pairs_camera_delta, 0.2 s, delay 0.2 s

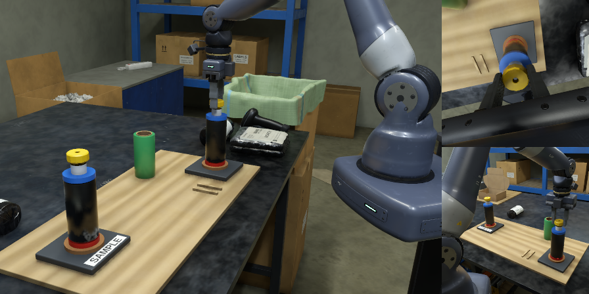R -12 -124 1230, -3 94 34, 31 -31 90, 38. Base. Camera 509, 3 -94 -33

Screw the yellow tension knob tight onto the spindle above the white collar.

position x=+1 y=+1 z=+0 rotation rx=-0.5 ry=-1.1 rz=-0.6 grip=+11 | base forward=+0 left=+0 turn_left=+0.0
